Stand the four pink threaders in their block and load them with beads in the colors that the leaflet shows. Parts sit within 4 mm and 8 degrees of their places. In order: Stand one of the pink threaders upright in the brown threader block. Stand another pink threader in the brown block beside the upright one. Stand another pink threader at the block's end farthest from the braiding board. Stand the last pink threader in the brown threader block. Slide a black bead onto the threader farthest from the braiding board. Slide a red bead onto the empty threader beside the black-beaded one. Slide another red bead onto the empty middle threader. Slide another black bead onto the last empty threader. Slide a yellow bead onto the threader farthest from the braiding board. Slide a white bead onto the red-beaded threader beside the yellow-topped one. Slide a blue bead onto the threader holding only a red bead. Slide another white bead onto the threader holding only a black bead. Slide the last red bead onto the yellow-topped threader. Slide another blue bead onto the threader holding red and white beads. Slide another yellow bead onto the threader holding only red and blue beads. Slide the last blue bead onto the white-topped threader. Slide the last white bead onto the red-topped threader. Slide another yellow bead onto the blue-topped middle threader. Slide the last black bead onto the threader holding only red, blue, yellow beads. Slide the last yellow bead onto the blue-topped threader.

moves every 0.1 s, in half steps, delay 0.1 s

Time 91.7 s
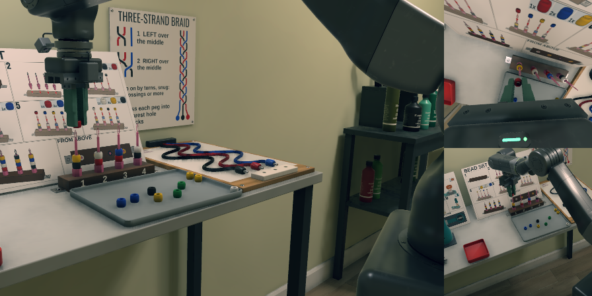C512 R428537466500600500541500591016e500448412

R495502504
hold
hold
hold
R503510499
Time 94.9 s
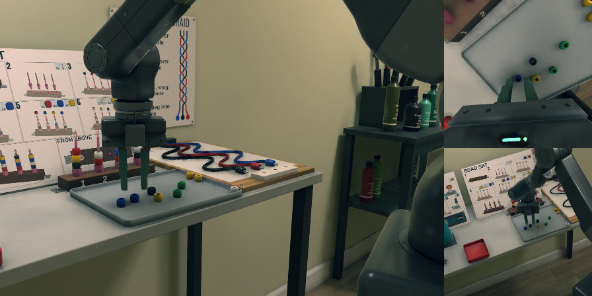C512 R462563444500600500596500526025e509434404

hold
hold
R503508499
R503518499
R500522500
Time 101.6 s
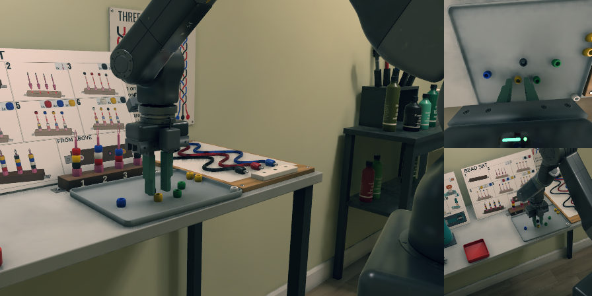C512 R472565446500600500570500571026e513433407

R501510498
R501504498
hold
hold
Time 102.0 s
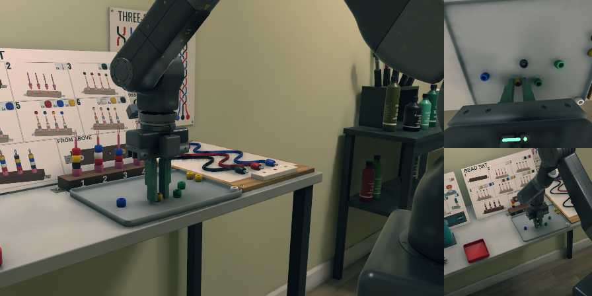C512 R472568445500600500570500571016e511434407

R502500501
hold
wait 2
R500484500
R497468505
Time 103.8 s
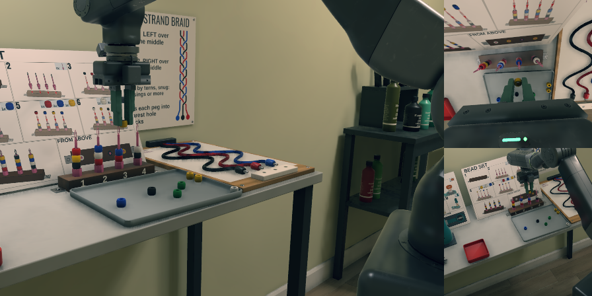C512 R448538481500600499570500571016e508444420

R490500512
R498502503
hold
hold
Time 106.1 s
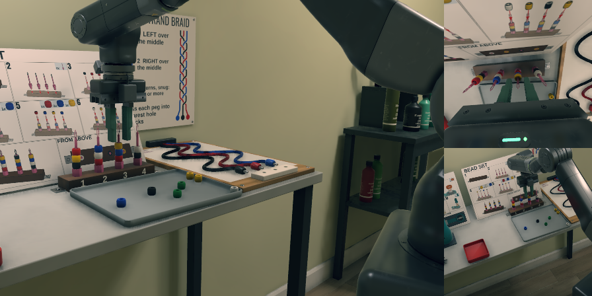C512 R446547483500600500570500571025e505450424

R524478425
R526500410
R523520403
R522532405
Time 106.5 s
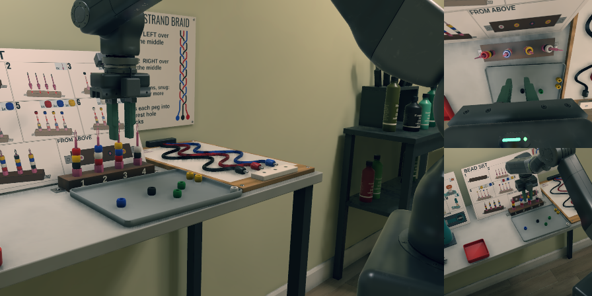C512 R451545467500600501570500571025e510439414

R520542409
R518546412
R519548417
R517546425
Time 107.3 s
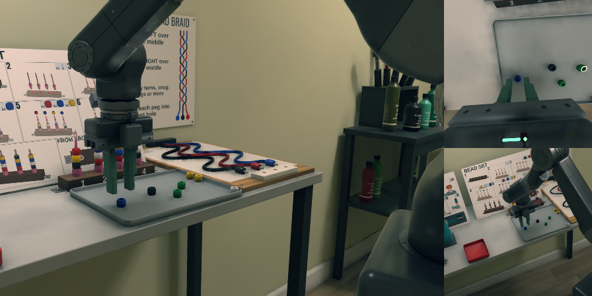C512 R457563437500600501570500571025e507435400

R503500499
hold
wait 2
R501510498
R501520498
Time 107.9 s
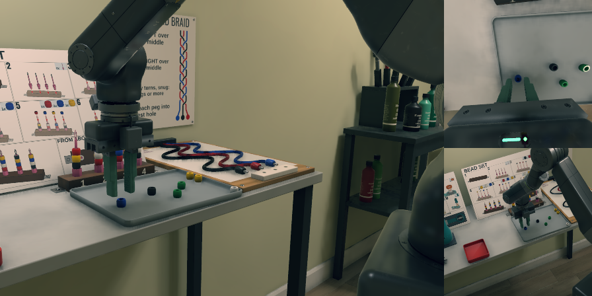C512 R457563437500600500570500571025e507435400

R502520501
R502514501500500500487
R503510499
hold
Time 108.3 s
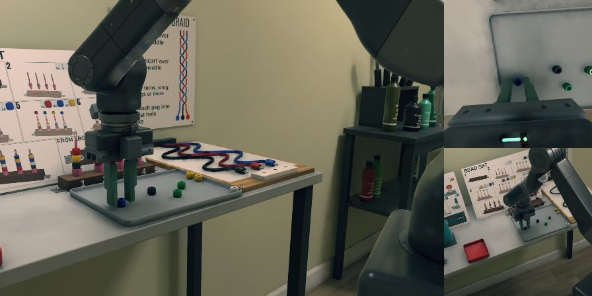C512 R457568437500600500570500571025e505437401

hold
R500500500
hold
hold
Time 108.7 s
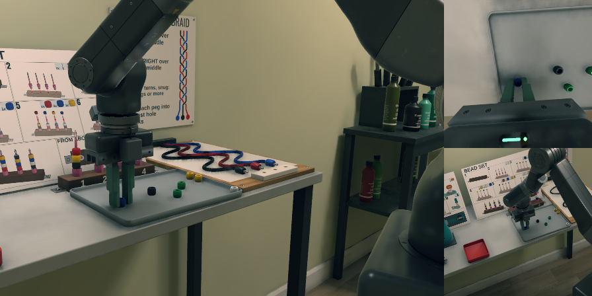C512 R457568437500600500570500571016e504438401

R503498499
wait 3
R501482503
R500462512
R500446538
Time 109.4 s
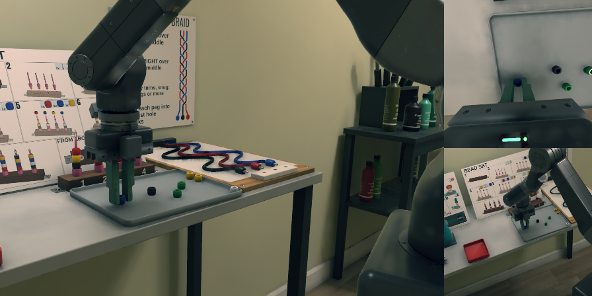C512 R457566437500600500570500571016e505437401

R499440566
R497440583
R496444592
R497448598
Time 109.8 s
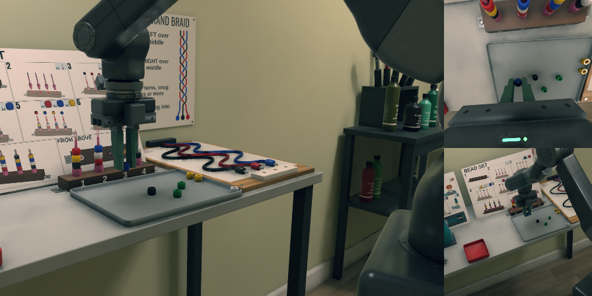C512 R456553452500600500570500571016e510434406

R496452599
R495456601
R495458601
R496462599
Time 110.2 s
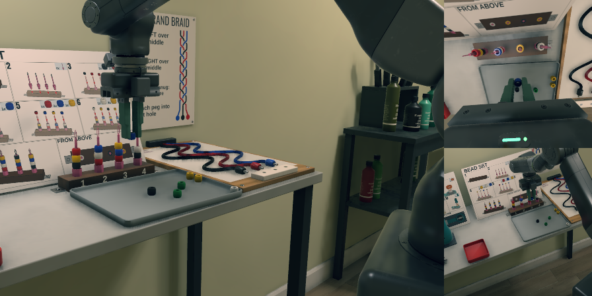C512 R455543474500600500570500571016e512438416

R496466592
R498480570
R498492544
R500500519
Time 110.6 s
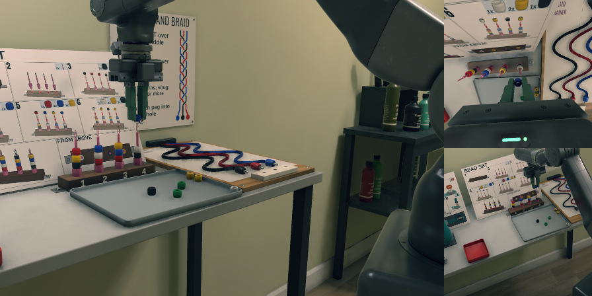C512 R454537492500600500570500571016e511445426

hold
R501500498
hold
hold
R501510498
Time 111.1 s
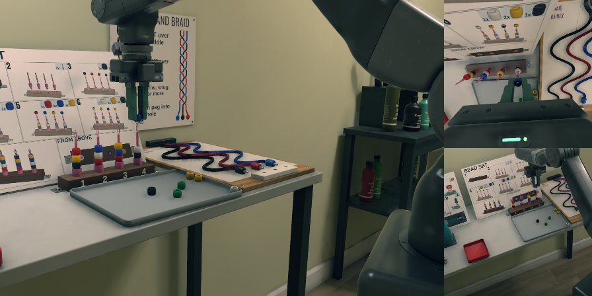C512 R454538494500600500570500571016e510447427

R501524498
R501538498
R501544498
R502544497
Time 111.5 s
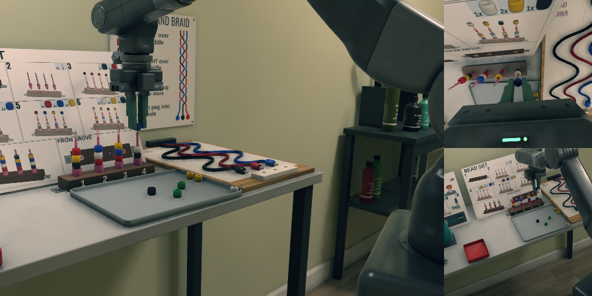C512 R454544494500600500570500571016e509449428

R501538498500500500510
R501526498500500500509
R501512498
hold
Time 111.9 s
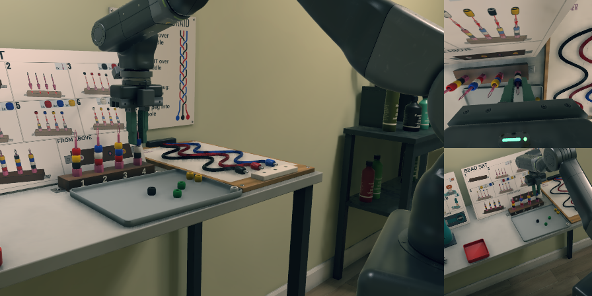C512 R454552494500600500570500571016e508453430

hold
hold
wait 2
R505482496
R512468489500500500496
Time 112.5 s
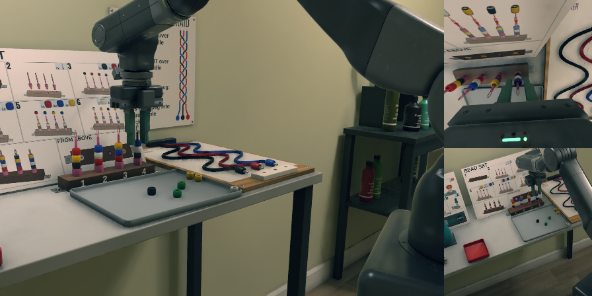C512 R454552494500600500570500571025e507453430

R531458477
R551460464
R572474453
R583496448
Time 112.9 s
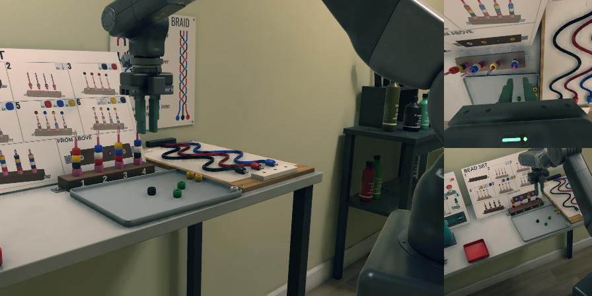C512 R462544488500600500570500571021e513443426

R586512446
R585520445
R584526446
R583532448
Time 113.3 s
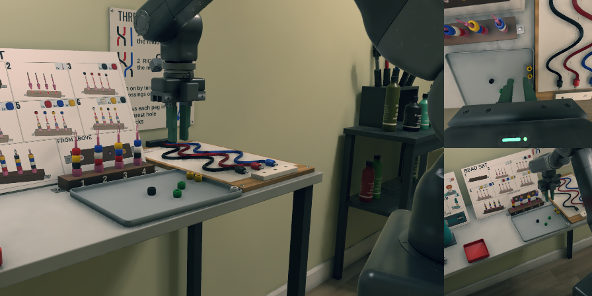C512 R481547477500600500570500571021e523431419

R583536451
R580540451
R577542454
R570540457
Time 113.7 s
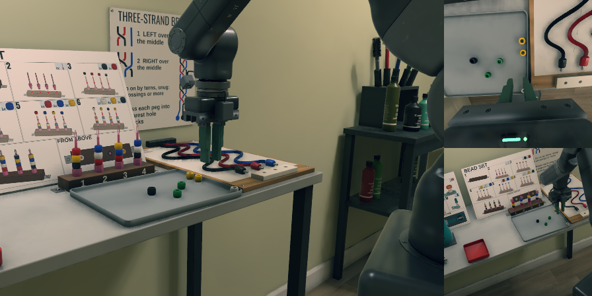C512 R498556466500600500570500571021e529426416

R551532468
R532526480
R515516491
R505506496
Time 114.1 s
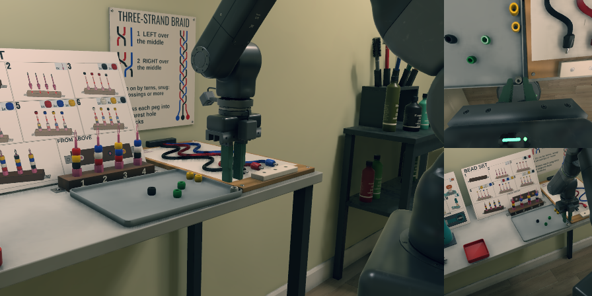C512 R508563460500600500570500571021e531425417

hold
hold
hold
R501508498
R501516498
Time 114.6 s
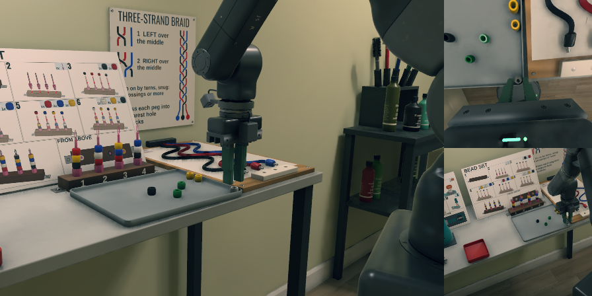C512 R508563460500600500570500571021e530425417

R501514498
R499508497
R497502493
R494498491
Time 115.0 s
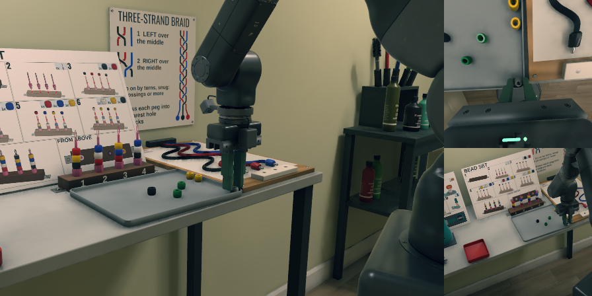C512 R508566460500600500570500571021e529427419

R490498489
R490500489
R494502491
R499502494
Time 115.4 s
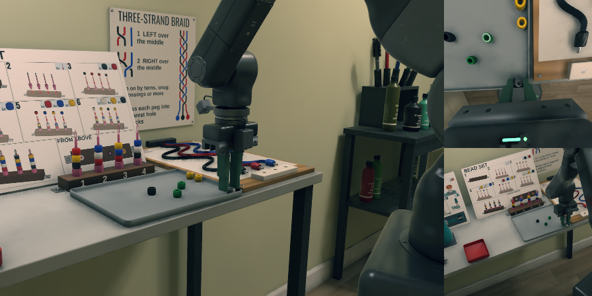C512 R506566458500600500570500571021e528427418

R500504496
R501506498499500502492
R501506498
R503504499
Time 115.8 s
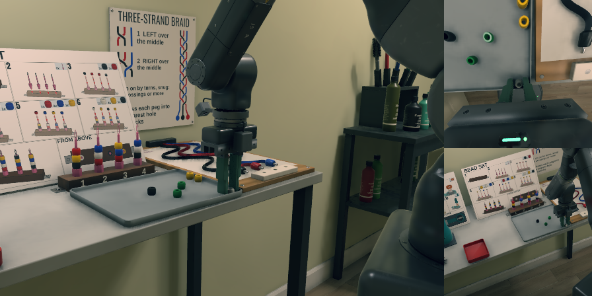C512 R505568458500600500570500571021e527428418

R501502498
hold
hold
R501498498500500500496
hold
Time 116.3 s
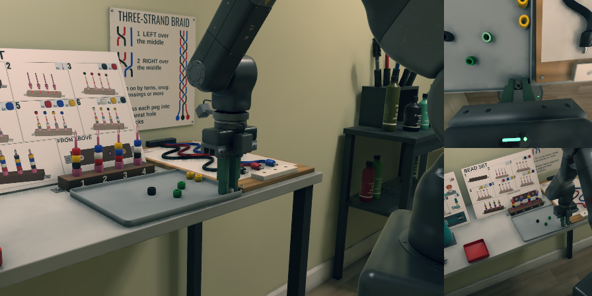C512 R505568458500600499570501571017e526428418

hold
R498484499
R490468501
R465456504
R437450505
R419452508
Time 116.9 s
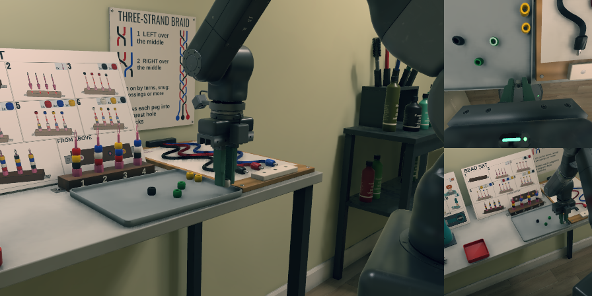C512 R502562458500600500570501571017e528426415

R408454510
R403458512
R401460511
R401464511
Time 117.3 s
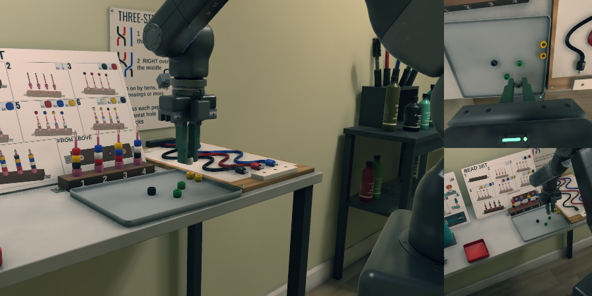C512 R482552461500600499570500571017e523427412

R401466511
R403466512
R401468511
R400470512
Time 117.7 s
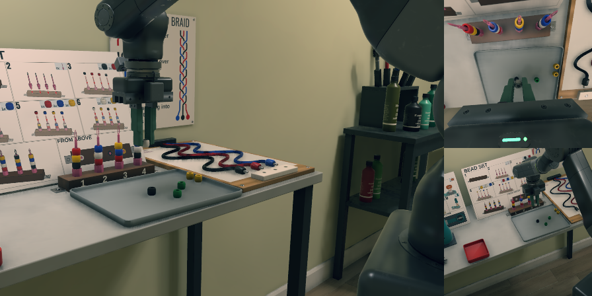C512 R460545463500600499570500571017e515433411

R400472512
R403474512
R408478510
R431488508
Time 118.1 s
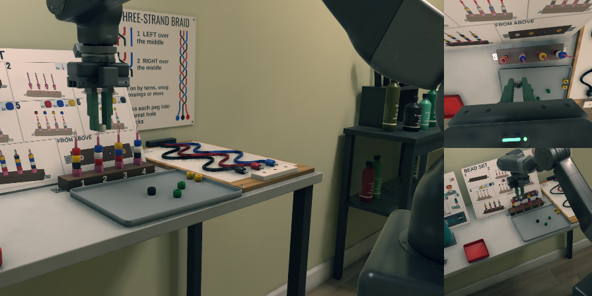C512 R438539466500600499570500571017e504444413

R457496504
R480500502
R496502500
hold
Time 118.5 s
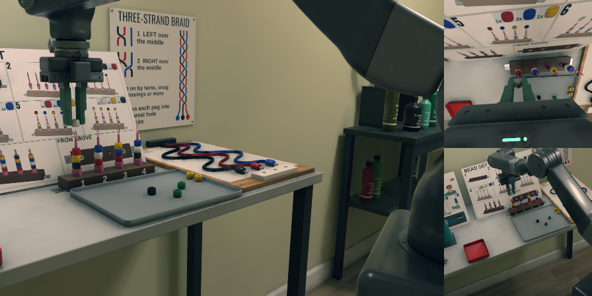C512 R427538468500600499570500571017e498452414

hold
hold
R503508499
R502518501
R502528501
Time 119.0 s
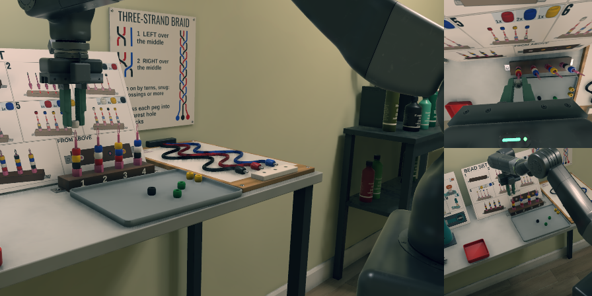C512 R427539468500600499570500571017e497452414

R501532498
R501532498
R501528498502500501510
R503518499502500501509
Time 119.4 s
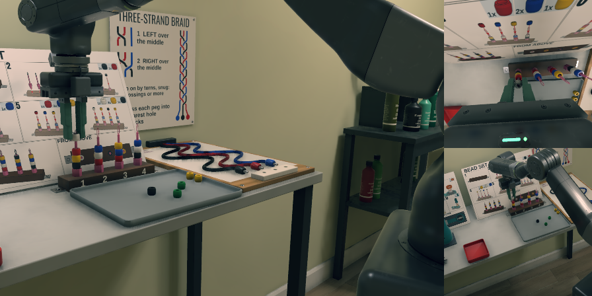C512 R427545468500600499570500571017e496455415

R503508499
R503502499
hold
hold
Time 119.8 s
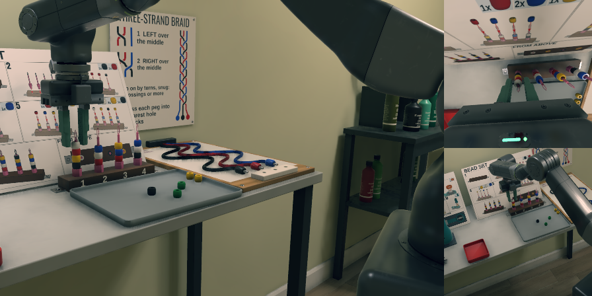C512 R427548468500600500570500571026e496456415

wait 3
R501482498
R504462498500500500496
R513436501
R526420504
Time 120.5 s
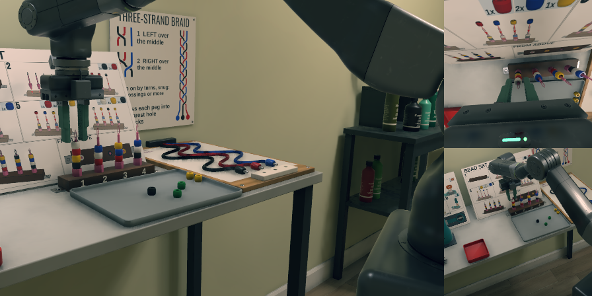C512 R427545468500600500570500571026e496454414

R546416510
R561422515
R579440521
R593464526
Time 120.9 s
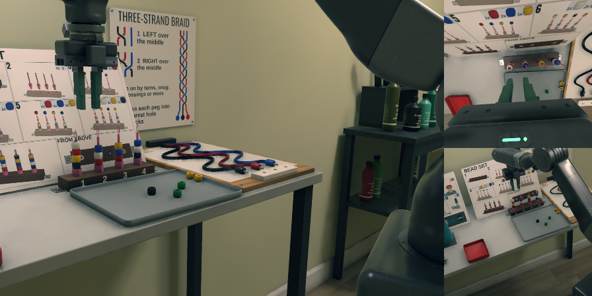C512 R436528470499600500570500571022e505443413

R598492529
R596514528
R592534527
R586548526
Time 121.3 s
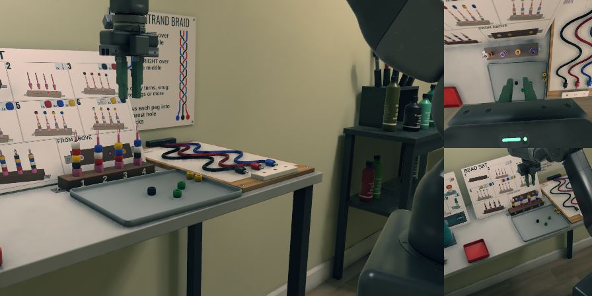C512 R456525476499600500570501571022e517433415

R579560524
R573568520
R565578517
R557584515
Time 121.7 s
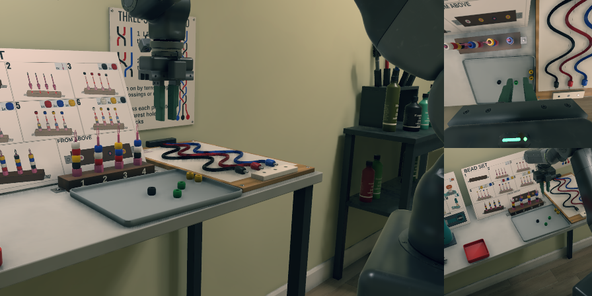C512 R473538482500600500570501571022e523431419

R545584512
R532582509
R520564506
R509544501
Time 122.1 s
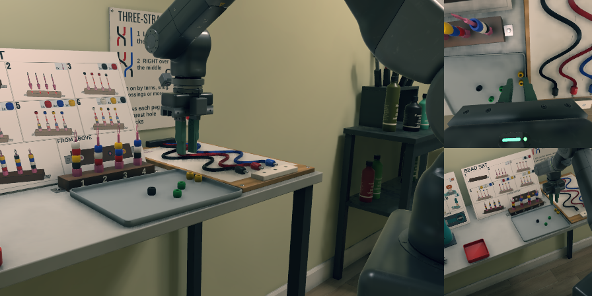C512 R483557485500600500570500571022e522437426

R504522498
R502508497
hold
hold
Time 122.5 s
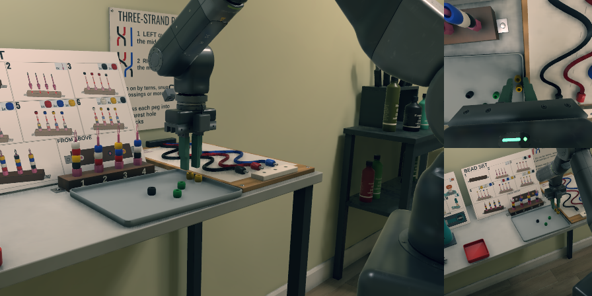C512 R484563485500600500570500571022e520439429

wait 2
R501508498
R501516498
R499514497
R498506496
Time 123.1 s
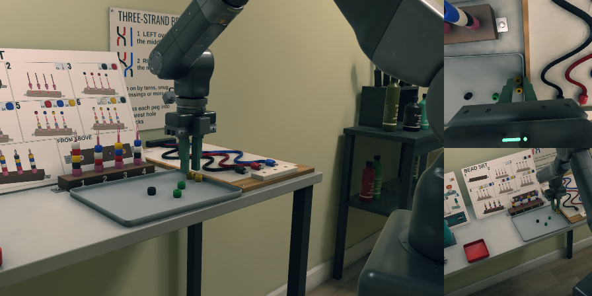C512 R484565485500600500570500571022e519441429

R497500493
R494498491
R490498489
R490498489
